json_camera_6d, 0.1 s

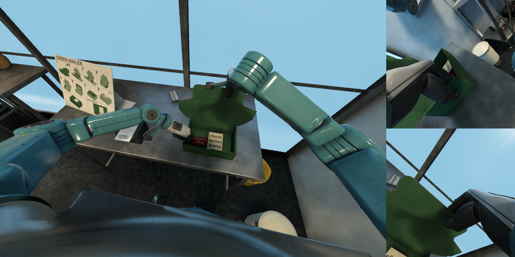R 139 -142 502, 5 38 92, 19 -91 37, 9, tips 15 33 124, 21 57 126, 4 57 126. L -37 52 630, 14 44 89, -97 -12 21, 13, tips 15 -30 124, 21 -58 126, 5 -58 126. Base. Head 11 53. Camera 596, 0 -60 -80
{"right": {"position": [0.139, -0.142, 0.502], "rotation": [-0.980, -0.161, 0.119, 0.194, -0.910, 0.366], "gripper": 0.009, "thumb": [0.015, 0.033, 0.124], "index": [0.021, 0.057, 0.126], "middle": [0.004, 0.057, 0.126]}, "left": {"position": [-0.037, 0.052, 0.630], "rotation": [-0.196, 0.892, -0.408, -0.970, -0.116, 0.213], "gripper": 0.013, "thumb": [0.015, -0.030, 0.124], "index": [0.021, -0.058, 0.126], "middle": [0.005, -0.058, 0.126]}, "base": [0.000, 0.000, 0.000], "head": [0.191, 0.927]}

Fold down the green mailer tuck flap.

{"right": {"position": [0.139, -0.142, 0.502], "rotation": [-0.980, -0.161, 0.119, 0.194, -0.910, 0.366], "gripper": 0.000, "thumb": [0.015, 0.038, 0.124], "index": [0.021, 0.051, 0.126], "middle": [0.004, 0.051, 0.126]}, "left": {"position": [-0.037, 0.052, 0.631], "rotation": [-0.196, 0.892, -0.408, -0.970, -0.116, 0.213], "gripper": 0.008, "thumb": [0.015, -0.034, 0.124], "index": [0.021, -0.058, 0.125], "middle": [0.005, -0.058, 0.125]}, "base": [0.000, 0.000, 0.000], "head": [0.190, 0.927]}
